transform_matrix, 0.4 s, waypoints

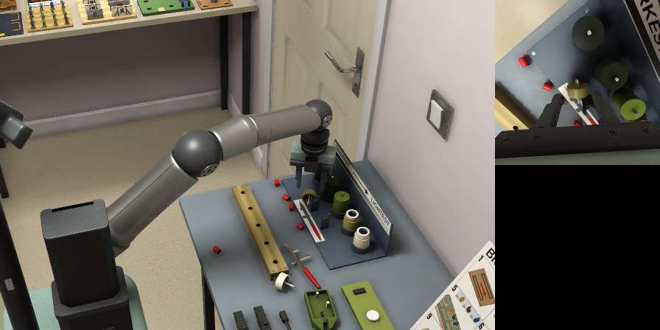R 148 -600 70, 0 0 -100, -49 -87 0, 51. Base. Camera -1084 -27 1241, 74 -24 -63, -30 -95 1
matrix: 0.869 -0.495 -0.001 0.148 -0.495 -0.869 -0.001 -0.600 -0.001 0.001 -1.000 0.070; gripper: 0.051
base: 0.000 0.000 0.000

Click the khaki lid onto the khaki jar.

matrix: 0.863 -0.504 0.000 0.147 -0.504 -0.863 -0.001 -0.600 0.000 0.001 -1.000 0.030
